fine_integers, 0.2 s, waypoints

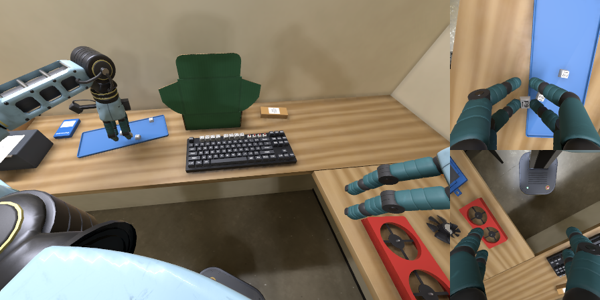R 283 -150 1255, 0 0 -100, 0 100 0, 112, tips 19 -66 131, 19 66 131, -19 66 131, -19 -66 131. L 349 513 1071, -10 11 -99, 67 74 1, 10, tips 19 13 131, 19 -13 131, -19 -14 131, -19 15 131. Base. Camera 122 34 1474, 58 27 -77, 42 -91 0
28342,-15045,125542,-1,-31394,39,11170,1857,-6588,13114,1857,6576,13119,-1857,6574,13119,-1857,-6572,13120,34882,51272,107063,-10861,-28053,-949,985,1857,1292,13093,1857,-1313,13087,-1857,-1375,13139,-1857,1465,13142,0,0,0

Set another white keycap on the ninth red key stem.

28377,-15087,125528,-1,-31406,13,11170,1857,-6583,13116,1857,6567,13123,-1857,6567,13123,-1857,-6567,13123,38150,42905,106865,-11757,-28855,-156,1072,1857,1367,13162,1857,-1346,13098,-1857,-1202,13063,-1857,1265,13084,40,23,-3
